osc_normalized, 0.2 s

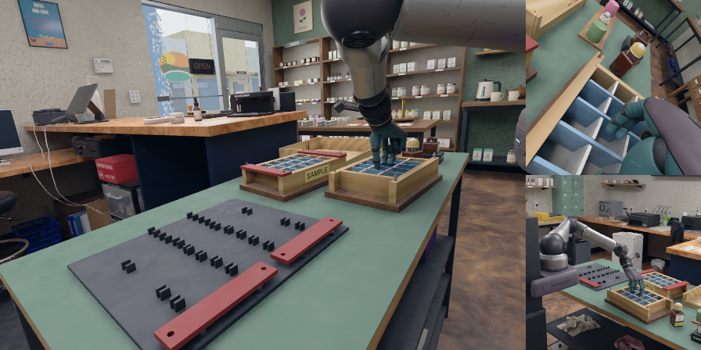R 432 -217 84, 1 -2 -100, -15 -99 1, 47, tips 15 16 125, 24 78 126, 7 78 125, -10 41 66, -21 39 60. Base. Camera 178 621 291, 62 -74 -26, -78 -63 -8

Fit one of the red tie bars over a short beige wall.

[0.004, 0.129, 0.169, -0.002, 0.001, 0.145, -0.16, 0.000, 0.000, 0.000, 0.000, 0.000, 0.000, 0.000, 0.011, 0.000, 0.000, 0.000, 0.000, 0.000, 0.000, 0.000, 0.000, 0.000, 0.000]
